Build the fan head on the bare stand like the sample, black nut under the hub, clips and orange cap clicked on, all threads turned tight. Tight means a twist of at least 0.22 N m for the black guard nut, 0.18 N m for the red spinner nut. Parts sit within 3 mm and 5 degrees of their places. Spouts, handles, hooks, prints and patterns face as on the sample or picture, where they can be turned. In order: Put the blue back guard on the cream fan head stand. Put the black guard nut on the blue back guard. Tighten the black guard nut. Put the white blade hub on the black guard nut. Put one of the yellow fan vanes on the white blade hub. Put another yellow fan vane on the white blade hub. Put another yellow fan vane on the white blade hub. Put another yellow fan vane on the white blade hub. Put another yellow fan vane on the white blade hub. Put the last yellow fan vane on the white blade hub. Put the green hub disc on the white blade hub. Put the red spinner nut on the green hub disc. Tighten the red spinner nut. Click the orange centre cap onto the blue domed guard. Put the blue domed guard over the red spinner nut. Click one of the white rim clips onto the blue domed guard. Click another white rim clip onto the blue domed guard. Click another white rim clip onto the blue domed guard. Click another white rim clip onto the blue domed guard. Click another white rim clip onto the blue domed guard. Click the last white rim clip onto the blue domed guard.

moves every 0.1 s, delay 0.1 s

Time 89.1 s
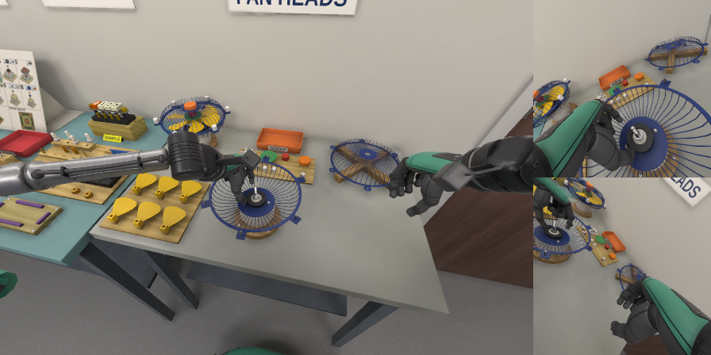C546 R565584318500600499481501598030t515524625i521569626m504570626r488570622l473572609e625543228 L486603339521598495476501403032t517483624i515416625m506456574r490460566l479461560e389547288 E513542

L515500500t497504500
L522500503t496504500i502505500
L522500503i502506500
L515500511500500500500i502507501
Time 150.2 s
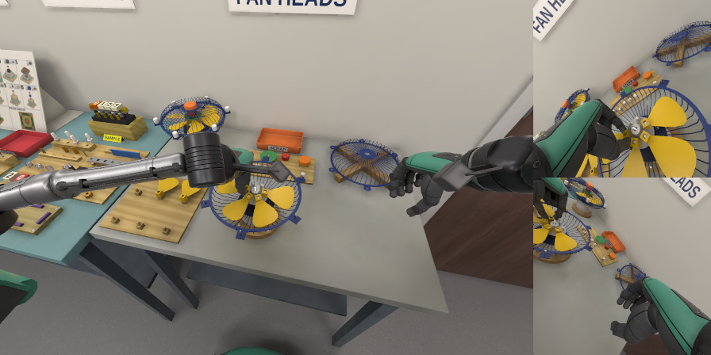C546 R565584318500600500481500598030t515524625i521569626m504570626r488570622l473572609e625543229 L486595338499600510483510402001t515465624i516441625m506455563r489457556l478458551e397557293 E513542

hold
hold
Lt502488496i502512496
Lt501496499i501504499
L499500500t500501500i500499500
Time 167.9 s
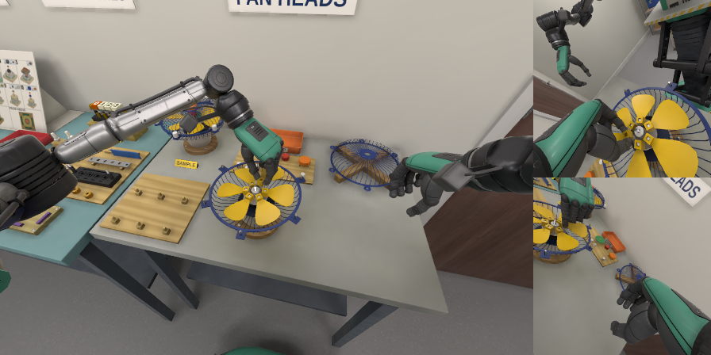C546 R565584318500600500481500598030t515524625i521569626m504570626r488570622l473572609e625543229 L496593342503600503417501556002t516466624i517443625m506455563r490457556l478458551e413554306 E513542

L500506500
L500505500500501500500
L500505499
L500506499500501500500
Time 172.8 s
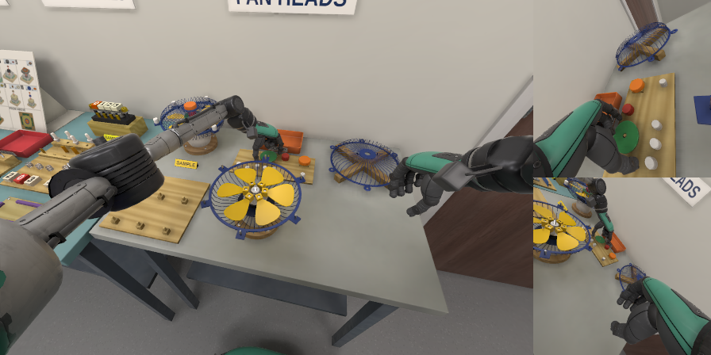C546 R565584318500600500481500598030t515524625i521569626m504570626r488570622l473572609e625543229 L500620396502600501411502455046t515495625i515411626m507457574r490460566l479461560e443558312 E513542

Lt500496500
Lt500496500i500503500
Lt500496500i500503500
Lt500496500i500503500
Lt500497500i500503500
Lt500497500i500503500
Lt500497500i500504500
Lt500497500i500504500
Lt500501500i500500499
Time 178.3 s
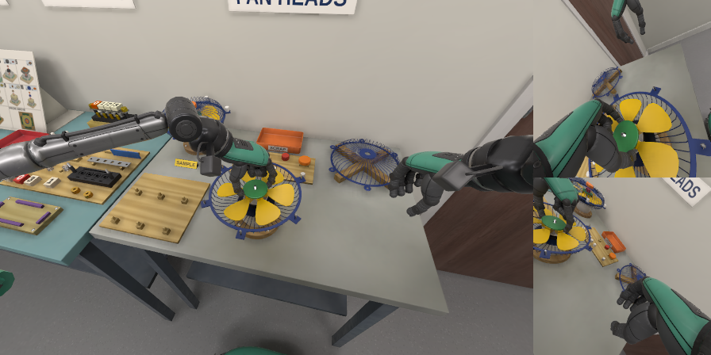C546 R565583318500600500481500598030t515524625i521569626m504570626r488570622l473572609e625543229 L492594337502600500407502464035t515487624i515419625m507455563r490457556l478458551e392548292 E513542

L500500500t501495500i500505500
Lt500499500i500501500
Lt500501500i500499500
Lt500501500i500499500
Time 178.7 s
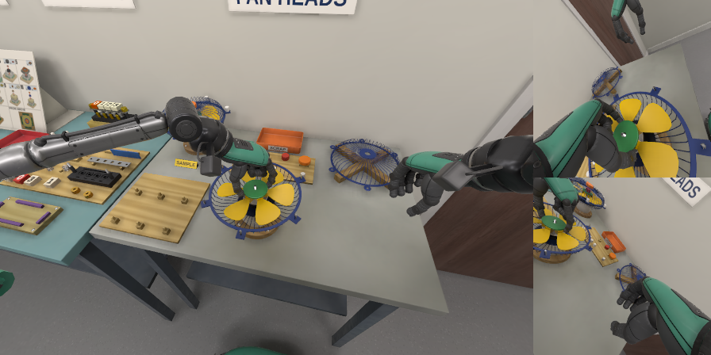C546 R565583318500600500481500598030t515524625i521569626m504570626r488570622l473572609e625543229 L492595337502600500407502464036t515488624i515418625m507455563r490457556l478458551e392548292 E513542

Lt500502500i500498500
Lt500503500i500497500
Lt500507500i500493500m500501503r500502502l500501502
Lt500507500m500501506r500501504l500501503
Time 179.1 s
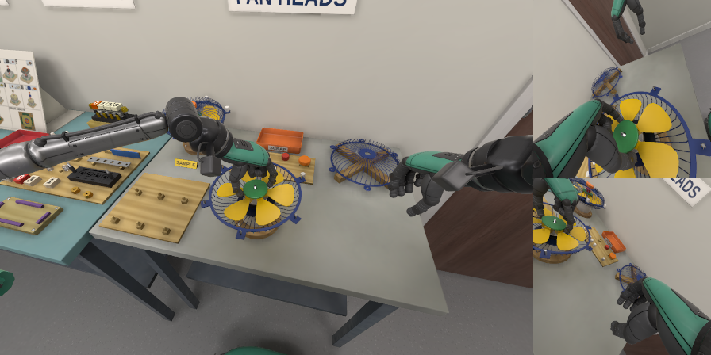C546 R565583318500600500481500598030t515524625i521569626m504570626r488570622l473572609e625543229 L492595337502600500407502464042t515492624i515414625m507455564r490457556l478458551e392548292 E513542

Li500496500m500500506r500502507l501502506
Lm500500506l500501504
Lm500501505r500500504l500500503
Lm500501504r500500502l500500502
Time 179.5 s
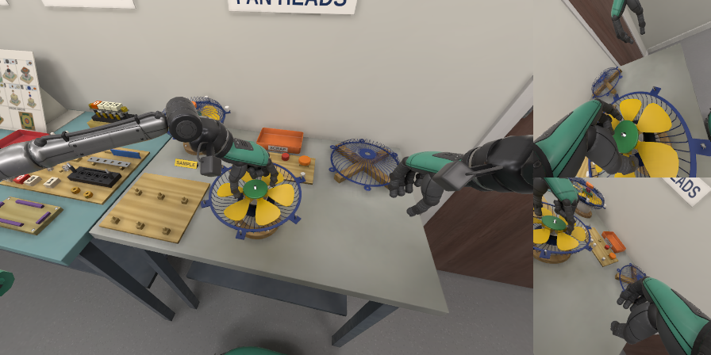C546 R565583318500600500481500598030t515524625i521569626m504570626r488570622l473572609e625543229 L492595337502600500407502464049t515497624i515410625m507456572r490459563l478460557e392548292 E513542

Lr500500502
hold
Lr500500502l501500501
Lr500501501
Ll500501501
Ll500501501
L500500500500499500500
L501500500500498501500
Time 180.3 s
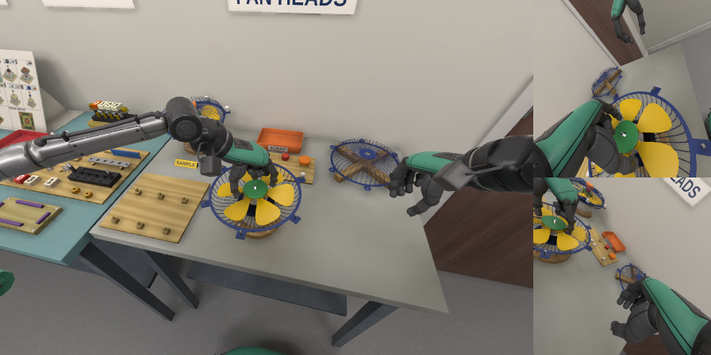C546 R565583318500600500481500598030t515524625i521569626m504570626r488570622l473572609e625543229 L492595337502600500407502464048t515497624i515410625m507457574r490460566l478461559e392548292 E513542

L501499500500497501500
L500501500
L499505500
L500508500500501500500
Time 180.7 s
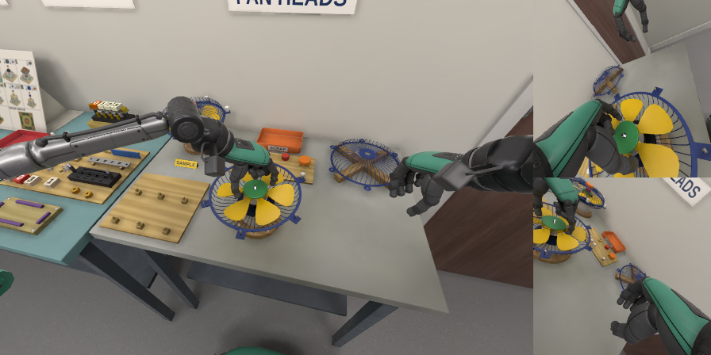C546 R565583318500600500481500598030t515524625i521569626m504570626r488570622l473572609e625543229 L492595337501600500408501461048t515497624i515410625m507457574r490460566l479461560e393548292 E513542

L500505500501503500500
L500501500501506500500
L500499499500507500500
L500499499500505500500
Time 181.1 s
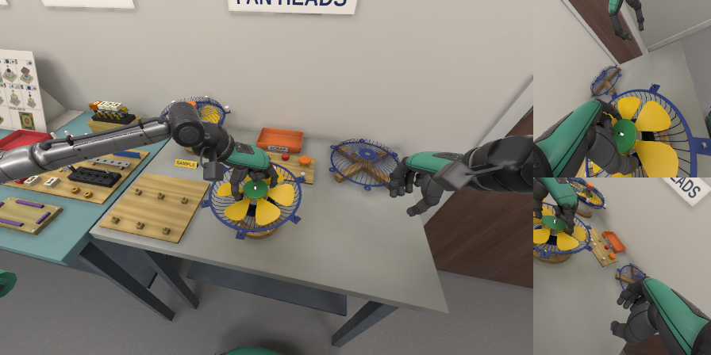C546 R565583318500600500481500598030t515524625i521569626m504570626r488570622l473572609e625543229 L492597337501600501406501465048t515497624i515410625m507457574r490460566l479461560e393549292 E513542

L500499500500503500500
L500500500500500500500
L500500500500495500500
L500500500500493500500
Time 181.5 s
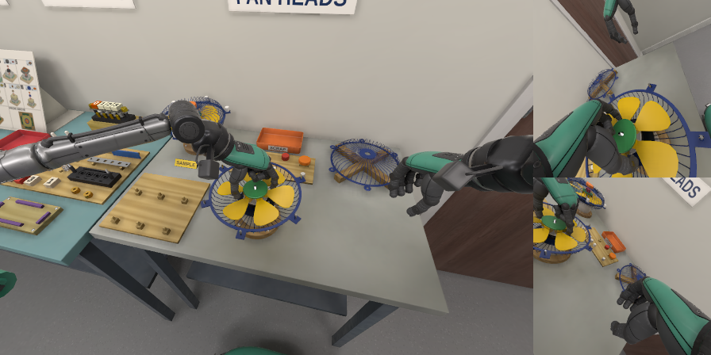C546 R565583318500600500481500598030t515524625i521569626m504570626r488570622l473572609e625543229 L492597337501600501405501469048t515497624i515410625m507457574r490460566l479461560e393549292 E513542

hold
hold
hold
L500499500
L500496500t500495500i500504500
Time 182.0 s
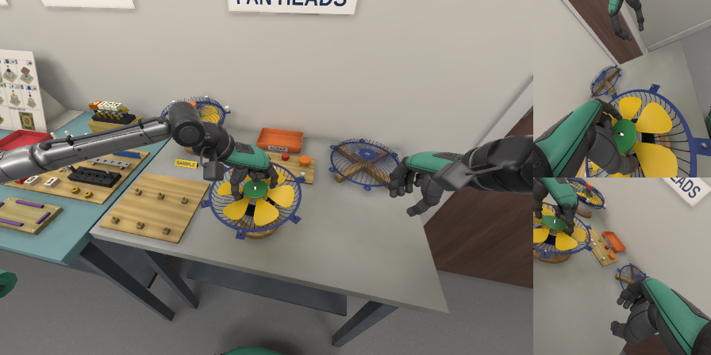C546 R565583318500600500481500598030t515524625i521569626m504570626r488570622l473572609e625543229 L492597337501600501407501464048t515497624i515410625m507457574r490460566l479461560e393549292 E513542

L500488500t500489500i500510500
L502479504t500487500i500512500
L505470514500498500500t500488500i500512500
L510469526500497500500t500500501i500501500e516492517
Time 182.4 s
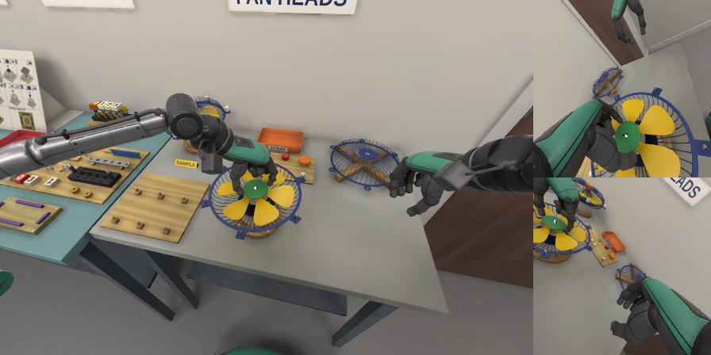C546 R565583318500600500481500598030t515524625i521569626m504570626r488570622l473572609e625543229 L492590338501600501407501464032t515486624i515421625m507457574r490460566l479461560e394547294 E513542

L515476539500497500500t500496500i500505500m500500499r500500499l500500499e526494524
L518486548500496500500t500499500m500500501r500500501l501500500e532498526
L519497551500495500500t500496500r500500501
L519505552500495500500t500498500i500503500
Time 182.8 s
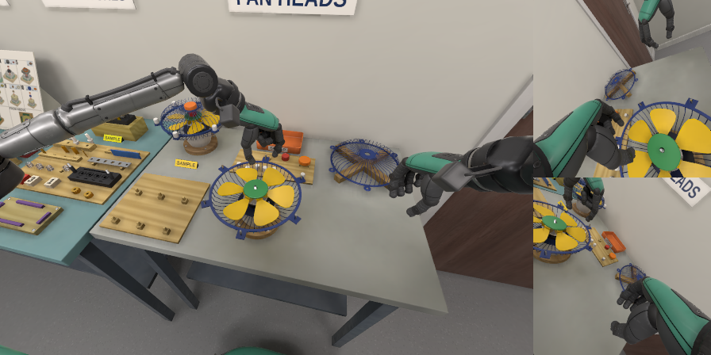C546 R565584318500600500481500598030t515524625i521569626m504570626r488570622l473572609e625543229 L498582353501600501409501459026t515482625i515426625m507457573r490460565l479461559e403546302 E513542

L519512551500495500500t501493499i501507499m500500498r500499498l500500498
L518518550501495500500t500499500i500501500m499500500r500499500l499500500
L517524548502495500500t500499500i500498500
L516531544501496500500r500500501l500500501
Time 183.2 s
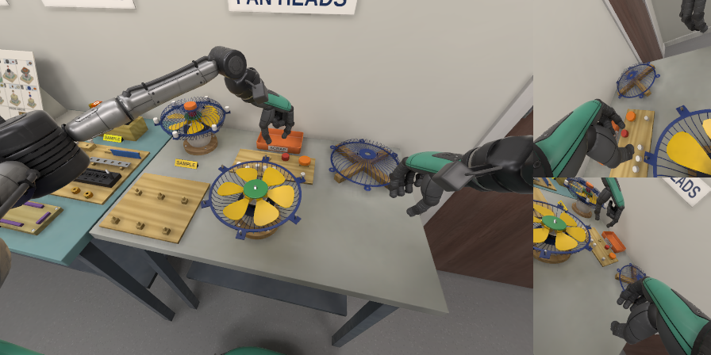C546 R565584318500600500481500598030t515524625i521569626m504570626r488570622l473572609e625543229 L507587378501600500412500452019t516478624i515431625m506457574r490459566l478461559e426548312 E513542

L514538540501496500500
L512542533
L508542523502498500500
L505538514502498500500
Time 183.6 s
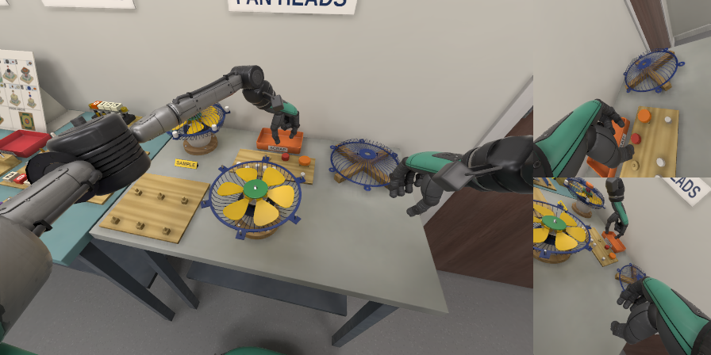C546 R565584318500600500481500598030t515524625i521569626m504570626r488570622l473572609e625543229 L513601392501600499414500449021t515478624i515428625m506457574r490459566l479461560e442551314 E513542

L501530507
L500520502
L499509501
hold
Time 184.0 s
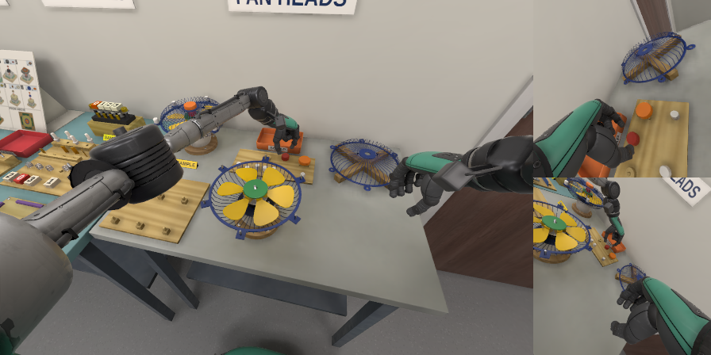C546 R565584318500600500481500598030t515524625i521569626m504570626r488570622l473572609e625543229 L514614396501600501415501447021t515478624i515428625m506457574r490459566l479461560e452555313 E513542

hold
L500507499
L500514499
L500515499
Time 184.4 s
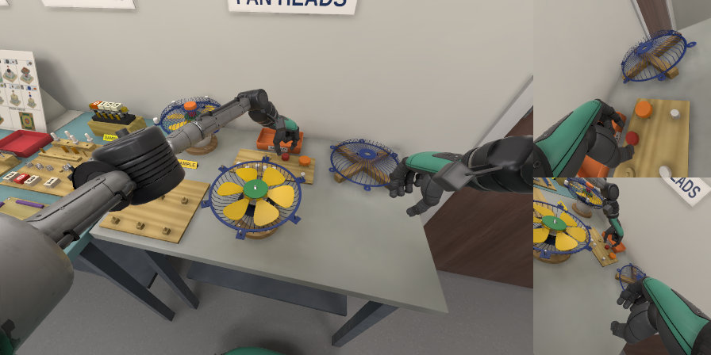C546 R565584318500600500481500598030t515524625i521569626m504570626r488570622l473572609e625543229 L514616396501600501415501447021t515478624i515428625m506457574r490459566l479461560e453556312 E513542

L500511500
L500506500
hold
hold
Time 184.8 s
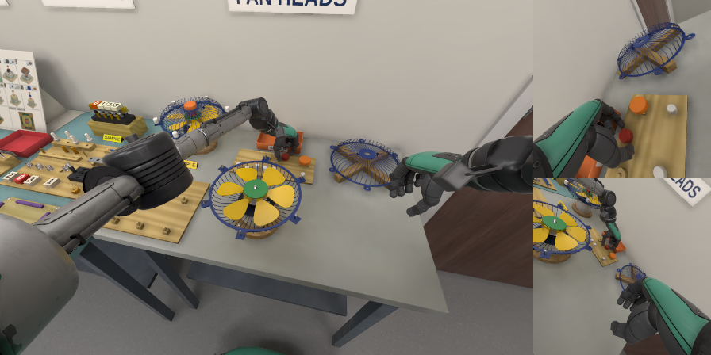C546 R565584318500600500481500598030t515524625i521569626m504570626r488570622l473572609e625543229 L514621396501600501415501447021t515478624i515428625m506457574r490459566l479461560e455557312 E513542

hold
Lt500494500i500504500
hold
Li500504500
Lt500495500i500505500
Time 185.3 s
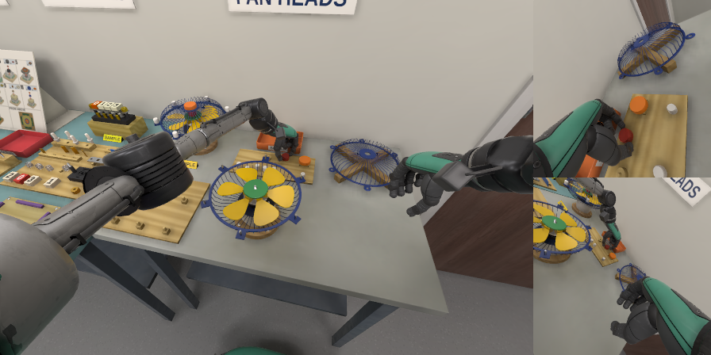C546 R565584318500600500481500598030t515524625i521569626m504570626r488570622l473572609e625543229 L514621396501600501415501447014t516473624i516431625m506457574r490459566l479461560e455557312 E513542

hold
Lt500496500i500505500
Lt500496499i500505499m500500499r500500499
Lt500491497i501510497m500500497r500500497l500499498
Lt501486495i502514495l501500497
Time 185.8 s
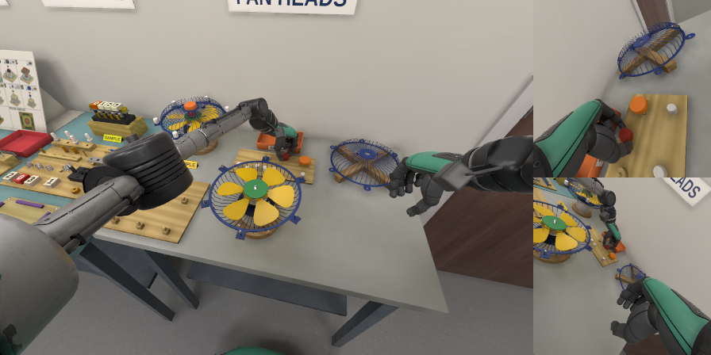C546 R565584318500600500481500598030t515524625i521569626m504570626r488570622l473572609e625543229 L514620396501600501415501447011t516471625i515434626m506457574r490459566l479461560e455557312 E513542

Lm501500497r500500497l501499497
Lt501485496i502513496m501500497r500500497l501499498
Lm500500497l500500498
Lm500500497r499500497l500500498
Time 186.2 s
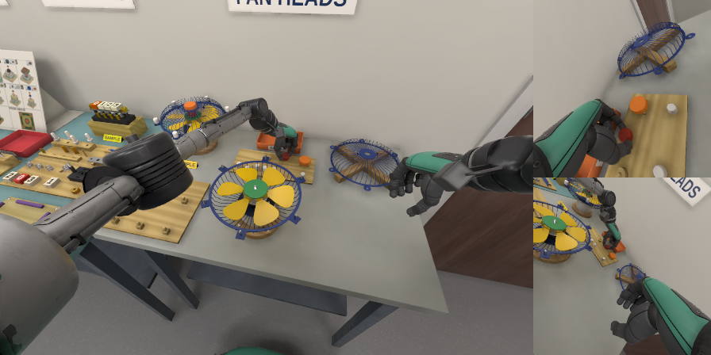C546 R565584318500600500481500598030t515524625i521569626m504570626r488570622l473572609e625543229 L514621396501600501415501447009t515470624i516435625m507457570r491459562l479460556e455557312 E513542

hold
Lm500500497r500499497l500499498
L500496500
L500488499m500500497r500499498l500499498
L499477498500498500500e479492504
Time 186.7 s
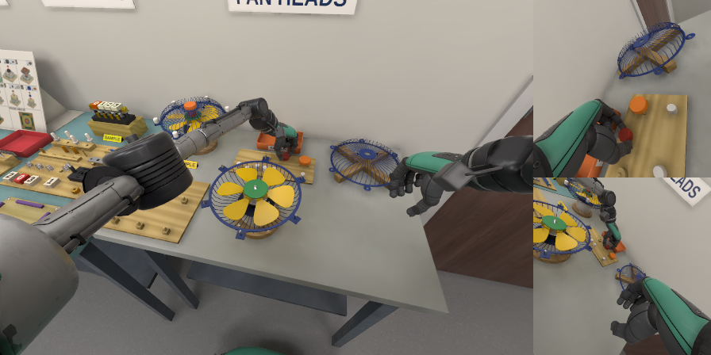C546 R565584318500600500481500598030t515524625i521569626m504570626r488570622l473572609e625543229 L514620396501600501415501447009t515470624i516435625m507457566r490459558l479459553e455557312 E513542

L497467494500496500500m500499498r500499498l500499498
L494461487500493500500
L492459478500489500500
L489460470499485500500
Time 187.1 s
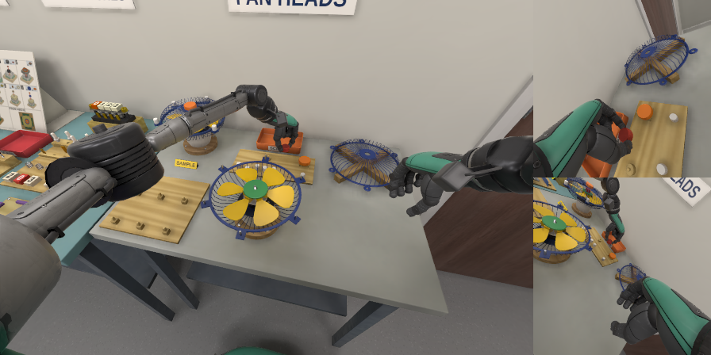C546 R565584318500600500481500598030t515524625i521569626m504570626r488570622l473572609e625543229 L513607394500600502419501442010t515470624i516435625m507456563r490458556l478458551e441553314 E513542

L487463463499481500500
L486466459499478500500
L485471455499475500500e466486491
L483475453499474500500e472487491
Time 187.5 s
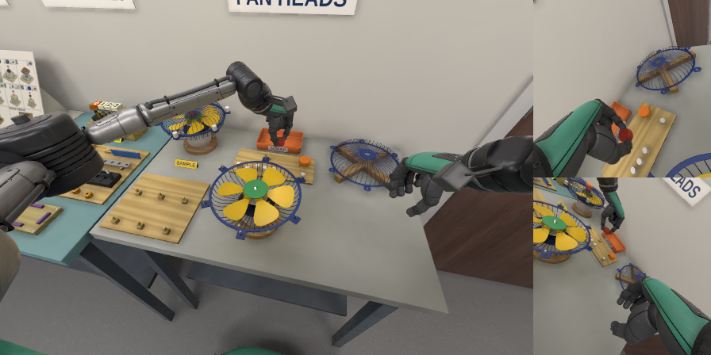C546 R565584318500600500481500598030t515524625i521569626m504570626r488570622l473572609e625543229 L506590376501600501441502419010t515470624i516435625m507456563r490458556l478458551e418546310 E513542

L482480452499473500500e478491491
L482484450499473500500e485494493
L482490449499472501500e489498495
L483497451499473501500e496500498
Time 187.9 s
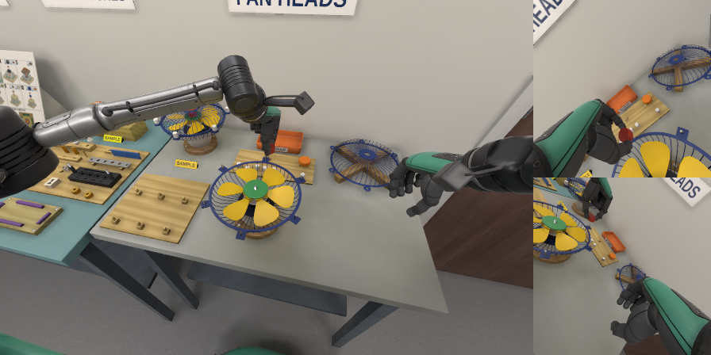C546 R565584318500600500481500598030t515524625i521569626m504570626r488570622l473572609e625543229 L499582357501600502473502404010t515470624i516435625m507456563r490458556l478458551e410543307 E513542

L485505457499476501500e499504499
L488512467499481501500e502506500
L493515481498489501500
L498513492498496501500
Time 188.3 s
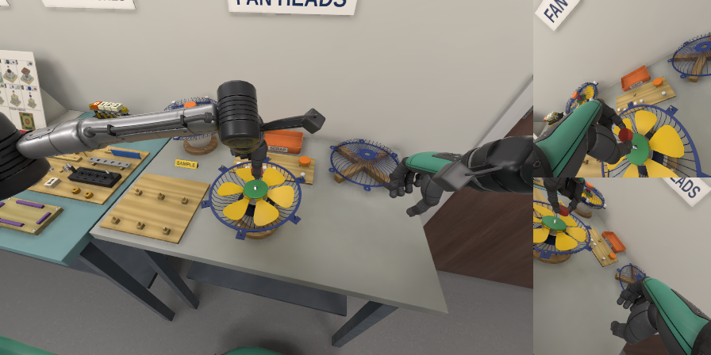C546 R565584318500600500481500598030t515524625i521569626m504570626r488570622l473572609e625543229 L493584339501600502508502400010t515470624i516435625m507456563r490458556l478458551e409545306 E513542

L500508497499499501500
hold
hold
Lt502485496m500499500r499499500
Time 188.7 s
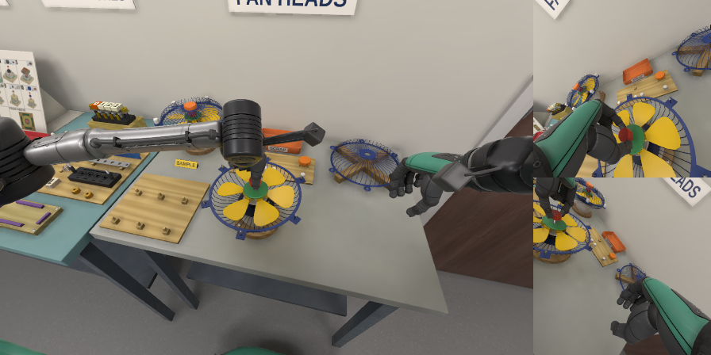C546 R565584318500600500481500598030t515524625i521569626m504570626r488570622l473572609e625543229 L492588337500600501512500401010t515470624i516435625m507456563r490458556l478458551e409546306 E513542

L500501500
L500504500499500500500
L500506500
L500506500
L500505499
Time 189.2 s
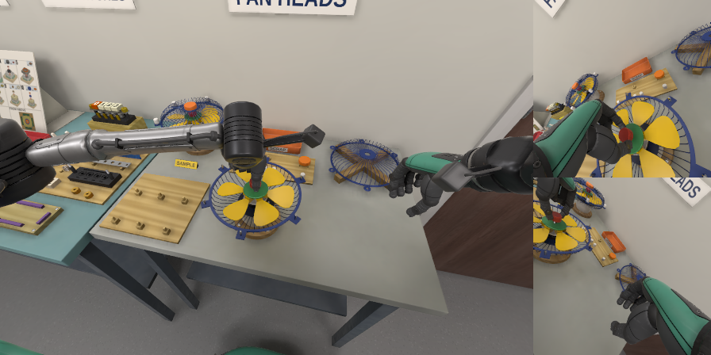C546 R565584318500600500481500598030t515524625i521569626m504570626r488570622l473572609e625543229 L492589337500600500512500401010t516470624i516435625m507455563r490457556l478458551e409547306 E513542

L500503499
L500501500
hold
hold
L500501500500508500500
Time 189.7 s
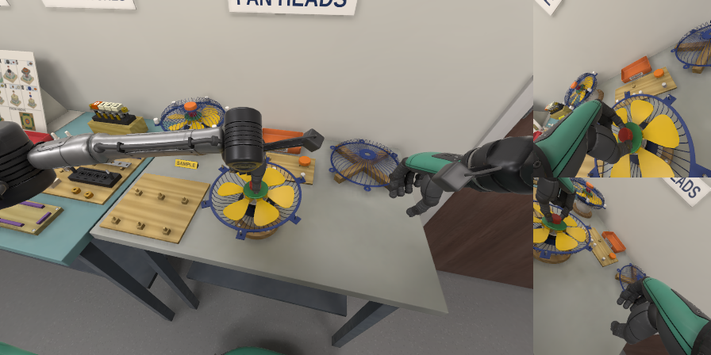C546 R565584318500600500481500598030t515524625i521569626m504570626r488570622l473572609e625543229 L492591337500600500512500401010t516470624i516435625m507455563r490457556l478458551e409548306 E513542

L500501500500527499500
L500501500500543499500
L500501500500550499500
L500501499500552499500
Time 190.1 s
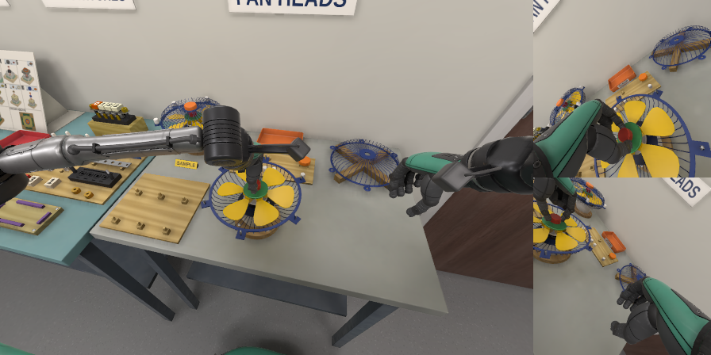C546 R565584318500600500481500598030t515524625i521569626m504570626r488570622l473572609e625543229 L492591337500600500477500403010t516470624i516435625m507455563r490457556l478458551e401546300 E513542

L501501499500552499500
L501501500500551499500
L501500500500536499500
L501500500500515498500
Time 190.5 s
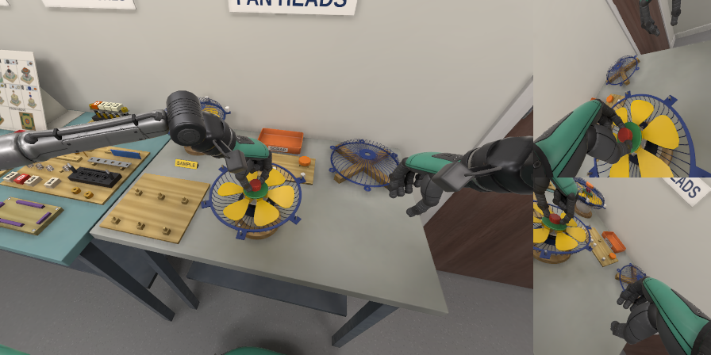C546 R565584318500600500481500598030t515524625i521569626m504570626r488570622l473572609e625543229 L492591337499600500416499446010t516470624i516435625m507455563r490457556l478458551e393543293 E513542

L501500499500504499500
L501500499
hold
L500500500t501487496i501512497
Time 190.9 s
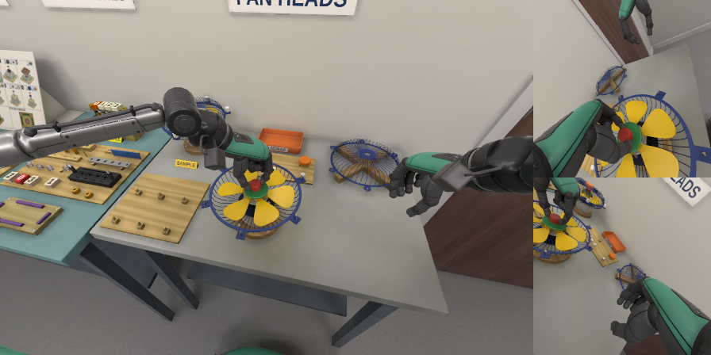C546 R565584318500600500481500598030t515524625i521569626m504570626r488570622l473572609e625543229 L492591337500600500409501458010t516470624i516435625m507455563r490457556l478458551e392543293 E513542

Lt500494499i500505499
L501500499t500501500i501500500
Lt500501500i501499500
Lt500501500i500498500
L501500500t501502500i500498500
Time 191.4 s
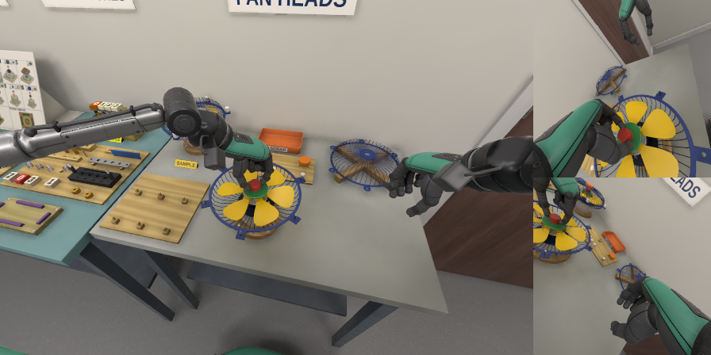C546 R565584318500600500481500598030t515524625i521569626m504570626r488570622l473572609e625543229 L492591337501600500409501458013t516472625i516433625m507455563r490457556l478458551e392543293 E513542

Lt501503500i500497500
Li500499500
Lt500503500m500500501r500500501l500500501
Lt499502500m500501505r500502503l500502504
Li500499500m500500506r501503504l500501503
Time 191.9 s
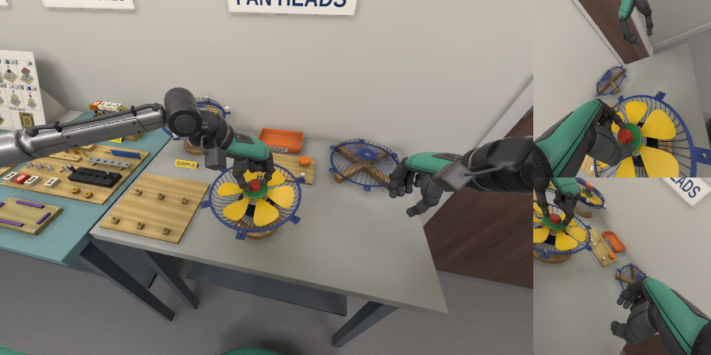C546 R565584318500600500481500598030t515524625i521569626m504570626r488570622l473572609e625543229 L492591337501600500409501458017t516475625i516431625m507455563r490457556l478458551e392543293 E513542

Lm500500506r500500505l501502505
Lm500500505r500501504l500500503
L499500500500492499500i499500500m500501504r500500502l500500503
L498500500501481498500m500501503r500500502
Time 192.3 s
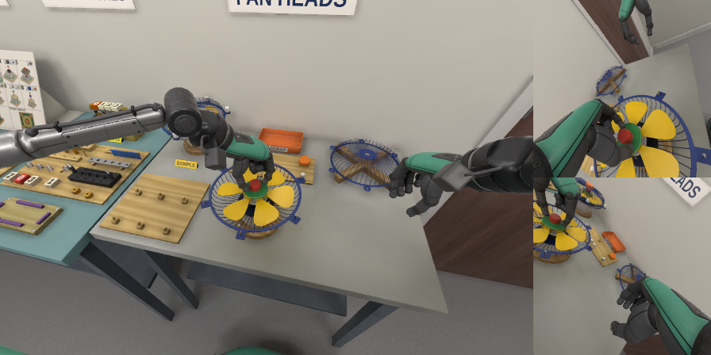C546 R565584318500600500481500598030t515524625i521569626m504570626r488570622l473572609e625543229 L492591337501600500409501458019t516476625i516430625m507455571r490459562l478460556e392543293 E513542

L497500501502473498500r500500502l501500502
L497499501502469498500r500500502
L498499501502469498500r500500502
L498499501502472499500l500501501
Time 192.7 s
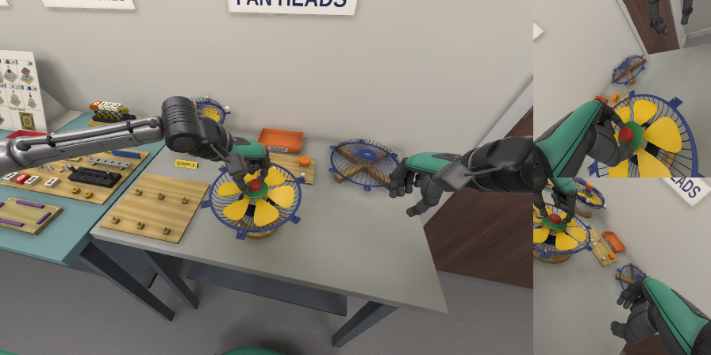C546 R565584318500600500481500598030t515524625i521569626m504570626r488570622l473572609e625543229 L491591337504600503434505425018t516477625i515430625m507457573r490459565l479460559e392545292 E513542

L491500494501481499500m500500501
L482501486
L491501489
L512500498500500500500
